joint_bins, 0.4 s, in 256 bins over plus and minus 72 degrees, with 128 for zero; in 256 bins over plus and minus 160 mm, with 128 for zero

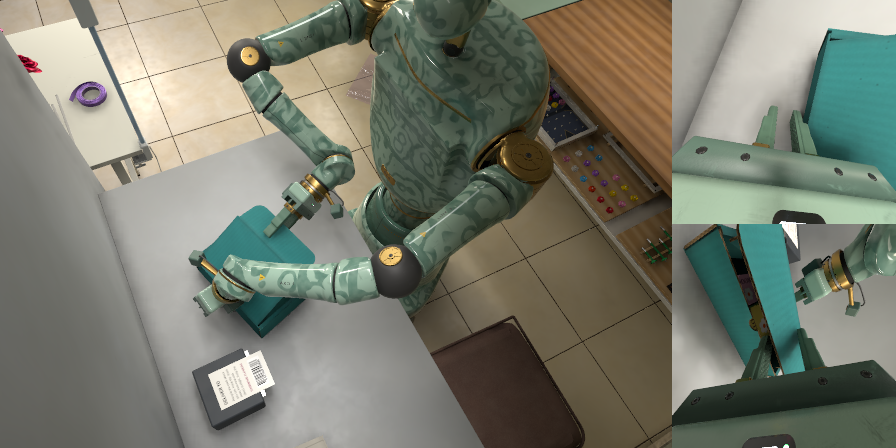R joints 96 9 -122 119 41 -109 64, 490 23 120, 89 22 -39, 38 9 92, 37. L joints 96 14 -111 55 118 -55 -26, 671 76 57, 27 -28 -92, -95 -22 -22, 19. Torso joints 290. Base. Camera 688 478 1117, -30 -36 -88, -85 51 8

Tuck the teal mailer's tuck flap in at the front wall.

132 128 128 124 131 144 119 85 128 128 128 128 128 128 128 46 128 128 128 128
